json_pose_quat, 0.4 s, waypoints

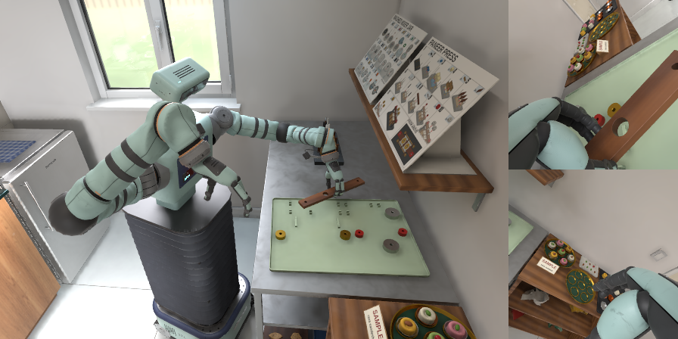R 455 -327 437, 0 0 -100, 100 0 0, 81, tips 13 -10 103, 18 89 104, 3 90 105. L 576 198 123, 0 0 -100, -79 61 0, 30, tips 13 -17 104, 20 -60 105, 6 -60 105. Base. Camera 749 -751 874, -39 73 -57, 90 44 -4
{"right": {"position": [0.455, -0.327, 0.437], "rotation": [0.002, -0.707, -0.707, 0.001], "gripper": 0.081, "thumb": [0.013, -0.010, 0.103], "index": [0.018, 0.089, 0.104], "middle": [0.003, 0.090, 0.105]}, "left": {"position": [0.576, 0.198, 0.123], "rotation": [0.000, -0.440, 0.898, -0.001], "gripper": 0.030, "thumb": [0.013, -0.017, 0.104], "index": [0.020, -0.060, 0.105], "middle": [0.006, -0.060, 0.105]}, "base": [0.000, 0.000, 0.000]}

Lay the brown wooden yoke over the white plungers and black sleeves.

{"right": {"position": [0.455, -0.326, 0.437], "rotation": [0.002, -0.707, -0.707, 0.002]}, "left": {"position": [0.534, 0.336, 0.173], "rotation": [0.001, -0.565, 0.825, 0.000], "gripper": 0.016, "thumb": [0.016, -0.044, 0.095], "index": [0.018, -0.046, 0.101], "middle": [0.005, -0.046, 0.100]}}
